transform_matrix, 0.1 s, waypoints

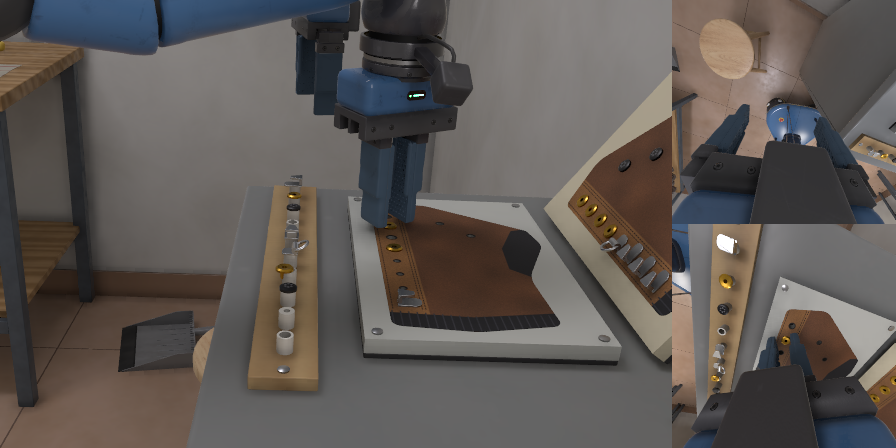R 564 -99 19, 0 0 -100, 95 30 0, 19. L 566 203 50, 0 0 -100, 0 -100 0, 94. Base. Camera 349 -704 266, 25 89 -38, 97 -25 5
right matrix: -0.298 0.955 0.001 0.564 0.955 0.298 0.003 -0.099 0.003 0.002 -1.000 0.019; gripper: 0.019
left matrix: 1.000 0.000 0.001 0.566 0.000 -1.000 0.000 0.203 0.001 0.000 -1.000 0.050; gripper: 0.094
base: 0.000 0.000 0.000

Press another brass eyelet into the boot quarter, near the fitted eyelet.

right matrix: -0.300 0.954 -0.002 0.568 0.954 0.300 0.004 -0.098 0.005 -0.001 -1.000 0.014
left matrix: 1.000 0.000 0.000 0.566 0.000 -1.000 0.000 0.203 0.000 0.000 -1.000 0.049
